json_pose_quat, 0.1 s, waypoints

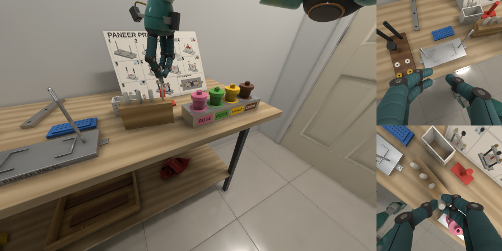R 561 -144 168, 12 10 -99, 65 -76 0, 2, tips 0 -10 145, 12 12 146, -12 8 146. L 437 250 233, 37 -16 -91, -40 -92 -1, 24, tips 0 21 145, 12 -20 147, -12 -20 146. Base. Head -27 36. Camera 186 -40 254, 72 -37 -59, -46 -89 0
{"right": {"position": [0.561, -0.144, 0.168], "rotation": [0.029, -0.935, -0.346, -0.074], "gripper": 0.002, "thumb": [0.000, -0.010, 0.145], "index": [0.012, 0.012, 0.146], "middle": [-0.012, 0.008, 0.146]}, "left": {"position": [0.437, 0.250, 0.233], "rotation": [0.039, 0.957, -0.201, 0.203], "gripper": 0.024, "thumb": [0.000, 0.021, 0.145], "index": [0.012, -0.020, 0.147], "middle": [-0.012, -0.020, 0.146]}, "base": [0.000, 0.000, 0.000], "head": [-0.479, 0.629]}

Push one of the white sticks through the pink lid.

{"right": {"position": [0.538, -0.194, 0.213], "rotation": [0.025, -0.950, -0.302, -0.075], "gripper": 0.000, "thumb": [0.000, -0.005, 0.143], "index": [0.012, 0.007, 0.144], "middle": [-0.012, 0.006, 0.146]}, "left": {"gripper": 0.023, "thumb": [0.000, 0.020, 0.145]}, "head": [-0.469, 0.629]}
